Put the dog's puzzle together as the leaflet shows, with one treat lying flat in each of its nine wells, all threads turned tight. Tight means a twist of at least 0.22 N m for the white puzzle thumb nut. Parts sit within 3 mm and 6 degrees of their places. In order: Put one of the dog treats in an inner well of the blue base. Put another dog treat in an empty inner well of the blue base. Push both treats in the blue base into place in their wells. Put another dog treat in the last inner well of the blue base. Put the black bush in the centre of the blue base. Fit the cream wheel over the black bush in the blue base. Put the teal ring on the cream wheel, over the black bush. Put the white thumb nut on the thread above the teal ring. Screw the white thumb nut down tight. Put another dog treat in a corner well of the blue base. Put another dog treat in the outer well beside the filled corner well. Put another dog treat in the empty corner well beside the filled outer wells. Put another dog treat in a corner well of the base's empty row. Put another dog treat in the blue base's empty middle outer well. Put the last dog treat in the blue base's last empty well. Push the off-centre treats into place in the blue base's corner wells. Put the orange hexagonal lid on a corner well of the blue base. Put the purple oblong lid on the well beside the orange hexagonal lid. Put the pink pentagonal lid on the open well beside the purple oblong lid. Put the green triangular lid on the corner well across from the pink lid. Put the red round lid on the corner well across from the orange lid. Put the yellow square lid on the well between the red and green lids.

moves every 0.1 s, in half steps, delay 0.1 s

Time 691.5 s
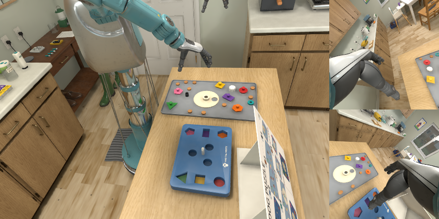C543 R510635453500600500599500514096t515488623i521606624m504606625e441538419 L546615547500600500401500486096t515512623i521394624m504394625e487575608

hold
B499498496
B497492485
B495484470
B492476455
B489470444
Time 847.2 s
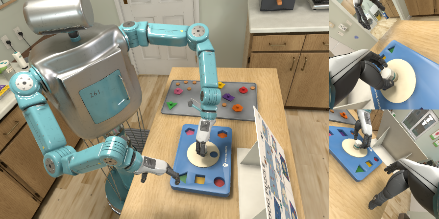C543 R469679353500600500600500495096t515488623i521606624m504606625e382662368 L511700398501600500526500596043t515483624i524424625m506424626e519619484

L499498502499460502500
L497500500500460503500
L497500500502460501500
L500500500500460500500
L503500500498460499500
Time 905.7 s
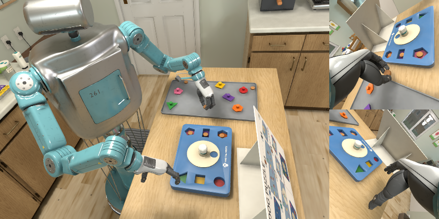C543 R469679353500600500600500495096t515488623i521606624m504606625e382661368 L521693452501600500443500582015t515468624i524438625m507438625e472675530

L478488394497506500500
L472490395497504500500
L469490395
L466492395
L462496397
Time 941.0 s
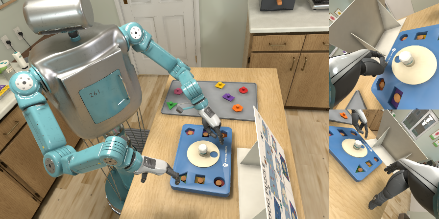C543 R469679353500600500600500495096t515488623i521606624m504606625e382661368 L523698417500600500427500568000t533422595i529390621m505459564e494669501

L521514592
L518522576
L511532556
L508528532
L504516514
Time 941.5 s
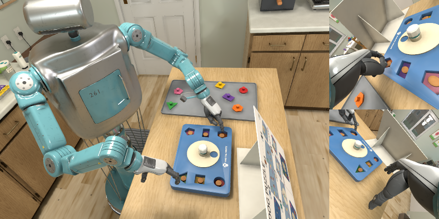C543 R469679353500600500600500495096t515488623i521606624m504606625e382661368 L527704437500600500427500568000t533422595i529390621m505459564e493664523

hold
hold
hold
L498524499
L498546499
L498542499
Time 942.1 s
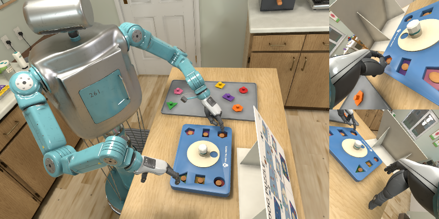C543 R469679353500600500600500495096t515488623i521606624m504606625e382661368 L527707437500600500427500568000t533422595i529390621m505459564e492665525

L500522500
L500508500
L499504502
hold
L500504500i500501501
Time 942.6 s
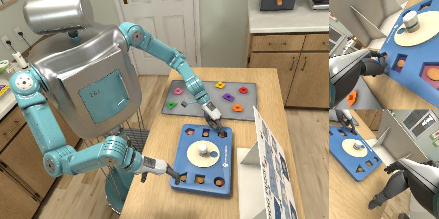C543 R469679353500600500600500495096t515488623i521606624m504606625e382661368 L527713437500600500427500568000t533422595i529389621m505459564e490666525

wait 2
L503504500
hold
L504504498i499501500
L504502498
hold
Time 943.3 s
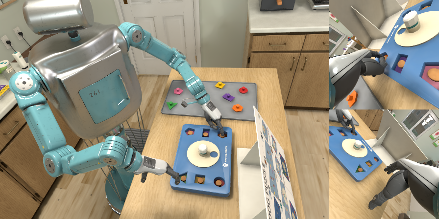C543 R469679353500600500600500495096t515488623i521606624m504606625e382661368 L528713437500600499427501568000t533422595i529390621m505459564e490666525

L502502501
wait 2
L502500501
hold
L502496501e509492502
L500490500
L500474500
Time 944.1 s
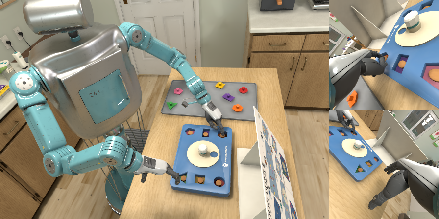C543 R469679353500600500600500495096t515488623i521606624m504606625e382661368 L528712437500600500427500568000t533422595i528390621m505459564e491666525

L500452500
L501422498i501500500
L501408498
L500436500
hold
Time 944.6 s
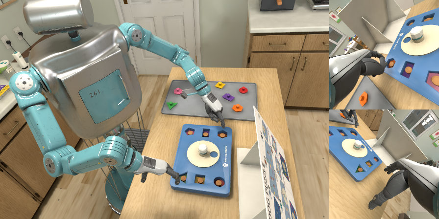C543 R469679353500600500600500495096t515488623i521606624m504606625e382661368 L528697437500600500427500568000t533422595i529391621m505459564e496661524

L500498500
hold
hold
Lt500502502i499500500m500501501
Lt499516516i498501501m500503511
Lt494540529i496502503m500490541
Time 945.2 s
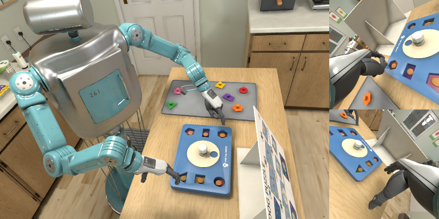C543 R469679353500600500600500495096t515488623i521606624m504606625e382661368 L528694437500600500427500568000t533423596i529391621m505460565e497660524

Lt489576528i496501502m501459557
Lt486567517i496505503m501435548
Lt488546503i498503502m501443523
Lt491527495
Lm500488499
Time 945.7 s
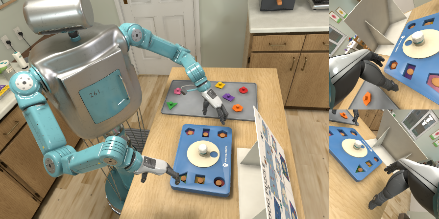C543 R469679353500600500600500495096t515488623i521606624m504606625e382661368 L528694437500600500427500568087t518500626i524395624m506401627e497660524

hold
L503494503t499494500i500505500m500505499
L508484506t500486501i500511500m500511499
L514478511t500485501i500510500m500511500
L520482516t500488500m500512500
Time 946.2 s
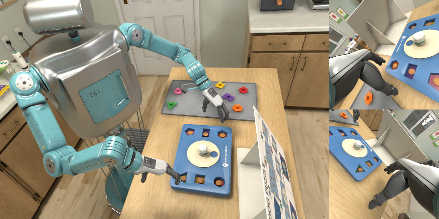C543 R469679353500600500600500495096t515488623i521606624m504606625e382661368 L529692438500600500427500568082t515501625i523405627m506403625e498659525

L528488526t500489500i500507499m500512500
L538494533t500488500i500511500m500512500
L545500539t500488500i500512500m500512500
L550506543t500490500i500512500m500512500
L551512544t500491500i500512500m500512500
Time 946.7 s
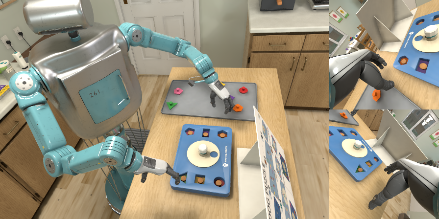C543 R469679353500600500600500495096t515488623i521606624m504606625e382661368 L538690446500600500427500568049t515484625i523419626m506420625e499654531

L551514544t500491500i500512500m500511500
L554514544t500499500i500501500m500501500
L553516546t501494499i500503499m500503499
L551520544t500497500i500503500m500502500
L548522542t500497500i500504500m500503500
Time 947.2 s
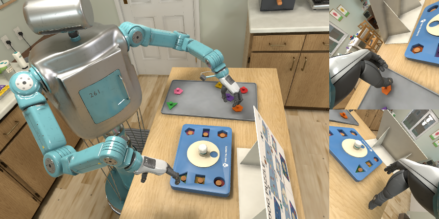C543 R469679353500600500600500495096t515488623i521606624m504606625e382661368 L552694458500600500427500568030t515475624i523429625m506430625e499648537

L544524538t500494498i500505499m500504499
L540526533t500499500i500501500m501500500
L533528527t500501500m501500500
L526530521m500499501
L519524515
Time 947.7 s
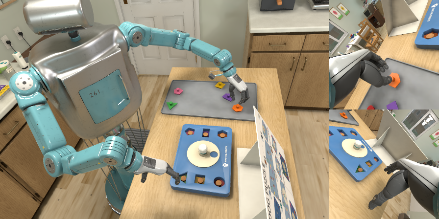C543 R469679353500600500600500495096t515488623i521606624m504606625e382661368 L563701467500600500427500568024t515472624i523433625m507433625e499647538

hold
hold
L499500502
hold
L500500500
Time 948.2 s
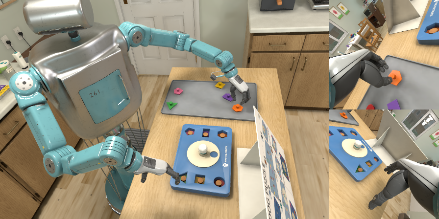C543 R469679353500600500600500495096t515488623i521606624m504606625e382661368 L564703469500600500427500568026t515473624i523433625m506433625e498647538

L501504498t500498500i500503500m500503500
L498526499t500496500i500505500m500505500
L498548499t500496500i500505500m500505500
L500546500t500496500i500505500m500505500
L500528500t500497500i500505500m500505500
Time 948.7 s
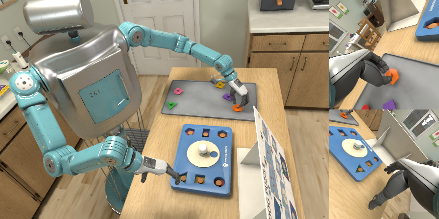C543 R469679353500600500600500495096t515488623i521606624m504606625e382661368 L564710468500600500427500568017t515470624i523437625m506437626e498650537

Lt500497500i500505500m500505500
Lt500496500i500506500m500506500
L500500500t500501500i500504500m500501500
Lt500494498i500503498m500502498
Lt501488496i499504498m500504497
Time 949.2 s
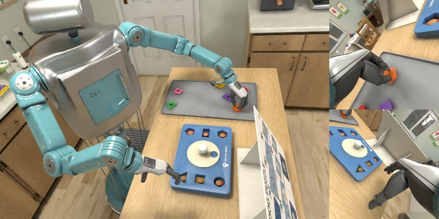C543 R469679353500600500600500495096t515488623i521606624m504606625e382661368 L564712468500600500427500568011t515469625i524443626m506442626e497652536

L500498500t502483494i499505497m500507496
L500486500t501485495i499506498
L498474496
L488466480500496500500t501487496
L475466461500492500500i498507497
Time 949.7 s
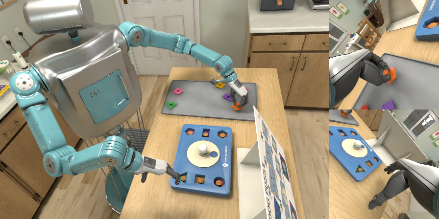C543 R469679353500600500600500495096t515488623i521606624m504606625e382661368 L564708468500600500427500568007t516465623i524443625m507443625e497651536

L462468438500490500500
L453472425500488500500
L449476417500484500500
L445482412500484500500
L444486411500484500500
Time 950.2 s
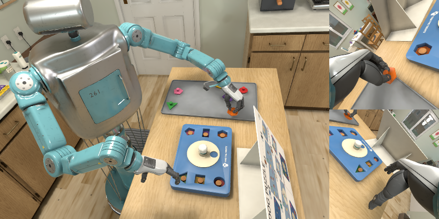C543 R469679353500600500600500495096t515488623i521606624m504606625e382661368 L553701450500600500419500559007t516465623i524443625m507443625e498656529

L444492413500484500500
L447498416500484500500
L452504422500486500500
L461516440500490500500
L473526460500492500500
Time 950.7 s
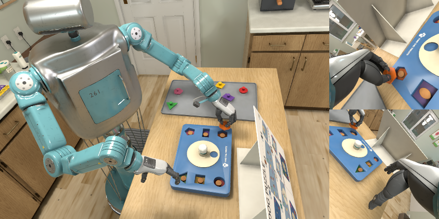C543 R469679353500600500600500495096t515488623i521606624m504606625e382661368 L539700428500600500412500547007t516465623i524443625m507443625e496667509

L486518479
L495508493
hold
hold
hold
L502508501500494497500
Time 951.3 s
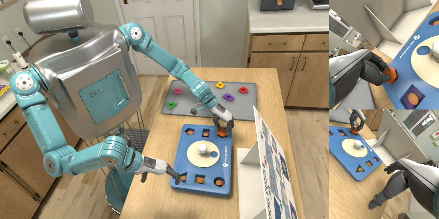C543 R469679353500600500600500495096t515488623i521606624m504606625e382661368 L536703424500600500410500544007t516465623i524443625m507443625e494669504

L502516501498490496500
L502518501
L502516501501498498500
L500514500
L502514501
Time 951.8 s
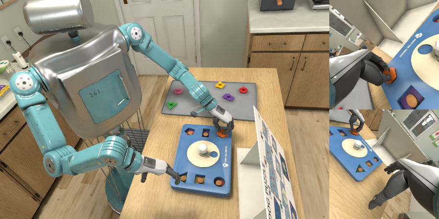C543 R469679353500600500600500495096t515488623i521606624m504606625e382661368 L537706424502600500409502540007t516466624i524444625m507443624e492671503

hold
L502506501
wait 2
Lt501493498i499503499m500503499
Lt500499500i500501500m500501500
Lt500501500i500499500m500499500
Lt500502500i500498500m500498500
Lt500502500i500497500m500497500
Lt500503500i500497500m500497500
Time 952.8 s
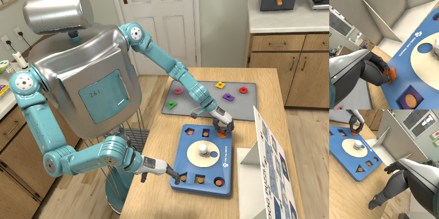C543 R469679353500600500600500495096t515488623i521606624m504606625e382661368 L537707424502600500409502540010t516467624i524442625m507442625e492671503

Lt499507500i500493500m500493500
Lt499509501
Lt499509501m500495500
Lt499509502i500497501
L499496504t499508502
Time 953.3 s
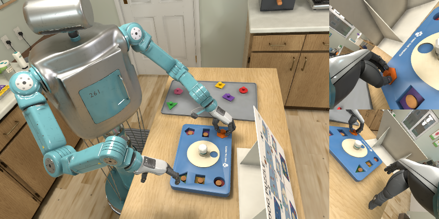C543 R469679353500600500600500495096t515488623i521606624m504606625e382661368 L537708424502600500408502540022t516472623i524435625m507435625e492671503

L501478511500498500500t499508502m500499501
L509466528500496500500t499504501
L515464551500492500500t500496500
L523470573500488500500t501494499
L528478590499486502500e509476572
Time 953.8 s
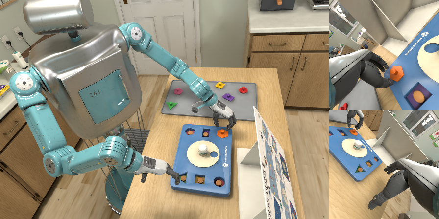C543 R469679353500600500600500495096t515488623i521606624m504606625e382661368 L539702430502600500407502537031t514479625i524433626m507433626e493669508

L531484598500486503500
L531486598502484501500
L531490598502484501500t500499500
L530494599500484500500
L532498601500484500500
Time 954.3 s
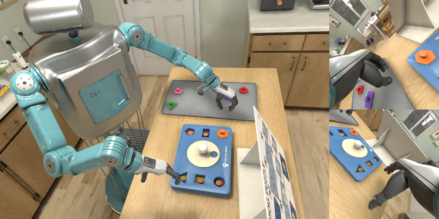C543 R469679353500600500600500495096t515488623i521606624m504606625e382661368 L546697455501600500403501524026t515474624i524433626m507433626e493663527

L530502599502484501500
L530506596502484501500
L530510594502486501500
L526520583500488500500
L521530563500490500500
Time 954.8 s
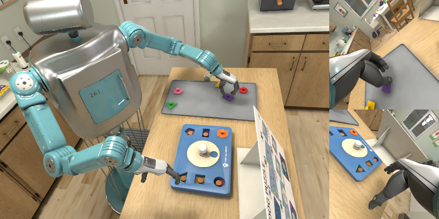C543 R469679353500600500600500495096t515488623i521606624m504606625e382662368 L554698481500600500401500511025t515473624i524433626m507433626e487656543

L512528539
L505516517
L499504504502498501500
L500500500
hold
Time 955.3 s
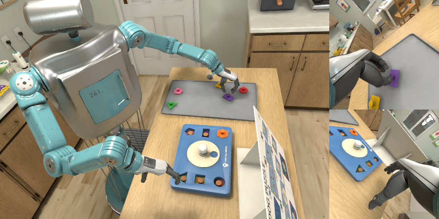C543 R469679353500600500600500495096t515488623i521606624m504606625e382662368 L557703490500600500400500506025t515473624i524433626m507433626e483656546

L500504500t500497500i500504500m500504500
L502526501t500495500i500506500m500506500
L502548504i500506500m500506500e491510495
L502546504t500496500i500507500m500506500e493510497
L500528503t500496500i500506500m500506500
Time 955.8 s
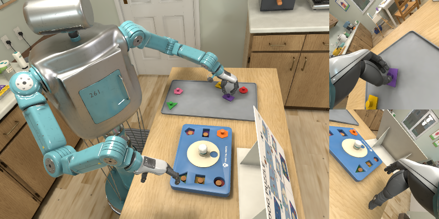C543 R469679353500600500600500495096t515488623i521606624m504606625e382661368 L557708491499600500400499505016t515469624i524438626m507438626e482658546

L500512500t500501500i500507500m500501500
Lt500496499i499503499m500502499
Lt500490497i499504498m499504498
Lt501485495i498504497m499506497
Lt501489497i499503498m499505498
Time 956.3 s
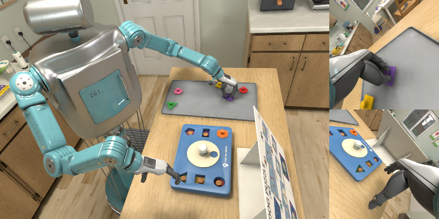C543 R469679353500600500600500495096t515488623i521606624m504606625e382661368 L557712491499600500400499505010t515468624i524443626m507442626e482659545

L500498500t501490497i499505498m500506497
L498486499i499506498
L497472495500502500500
L485464477500510500500t501490497
L473464457500520500500t501489497
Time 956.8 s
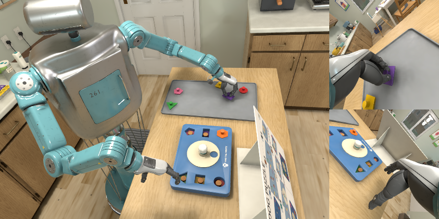C543 R469679353500600500600500495096t515488623i521606624m504606625e382661368 L557709491499600500400499506008t515466624i524443625m506442625e482658546

L459468436500530500500
L452472422500536500500i499506498m499506497
L449478417500536500500t501488496
L447482416500538500500t501487496i499507498m500507497e524492483
L447486416500538500500t501486495i498507498m500508497e526494480
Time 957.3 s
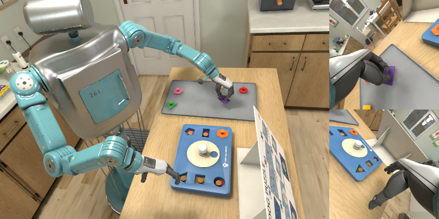C543 R469679353500600500600500495096t515488623i521606624m504606625e382661368 L546701474500600500405500532007t516465624i524444625m506442625e486656545

L447490416499538502500
L447492416499538502500
L449492417497538500500
L449496417497538500500
L447500416499538502500
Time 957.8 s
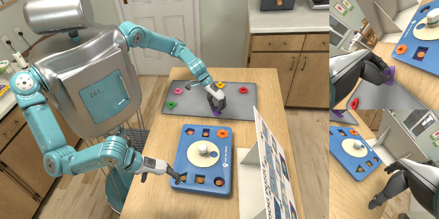C543 R469679353500600500600500495096t515488623i521606624m504606625e382661368 L533698451500600501422500563007t516465624i524444625m506442625e492657536

L449504417499538502500
L451510421500536500500
L460522439500528500500
L473528457499518502500
L486520479499510502500
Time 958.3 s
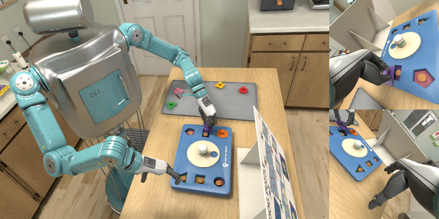C543 R469679353500600500600500495096t515488623i521606624m504606625e382661368 L520701431500600501446500584007t516465624i524444625m506442625e495663522

hold
hold
hold
hold
L499506502494506498500t500487496
L497512503491512495500
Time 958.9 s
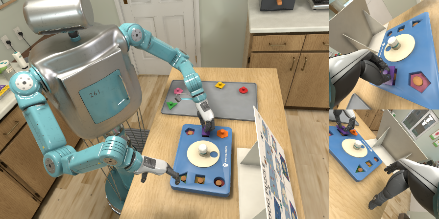C543 R469679353500600500600500495096t515488623i521606624m504606625e382661368 L518703428500600500450500586007t516465624i524444625m506442625e495665520

L499514504493510497500
L502514501
L500514500
L498512499
L500508500
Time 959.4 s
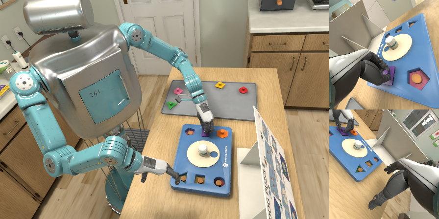C543 R469679353500600500600500495096t515488623i521606624m504606625e382661368 L518707428502600495455505589007t515465624i524444625m506443625e493664523

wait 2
Lt500493498i499504499m500504498
Lt500500501i500501500m500501500
Lt500501500i500499500m500499500
Lt500502500i500498500m500498500
Lt500502499i500498499m500498499
Lt500503500i500497500m500497500
Lt500508500i500490500m500492500
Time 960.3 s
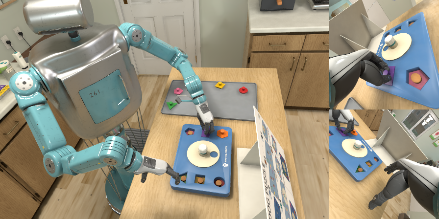C543 R469679353500600500600500495096t515488623i521606624m504606625e382661368 L518707428502600496455505589012t516467624i524441625m506440625e493665523

Lt499509500i500491500
Lt499510501i500494500m500495500
Lt499508501i500499500
L500492503t500506501
L501472508500502500500
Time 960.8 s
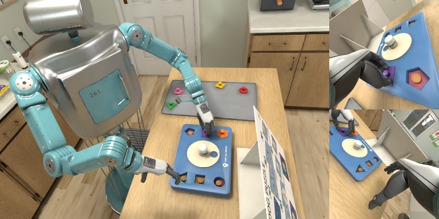C543 R469679353500600500600500495096t515488623i521606624m504606625e382661368 L518707428502600496455505589029t515476624i524433625m506433625e493665523

L503456525500506500500t500499500
L503454554500510500500t500495500
L502462579501514498500t500494500
L501472597503516500500
L498480594502516501500
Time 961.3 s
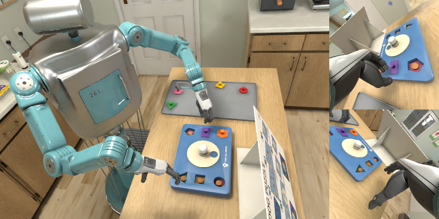C543 R469679353500600500600500495096t515488623i521606624m504606625e382661368 L518697442502600496462505593026t515474624i524433625m506433625e496653535

L494488577502516501500e494406567
L491492565502514501500e473454553
L490494566502512501500e446500551
L485496585502516501500e418522557
L479498602503518500500e400522560
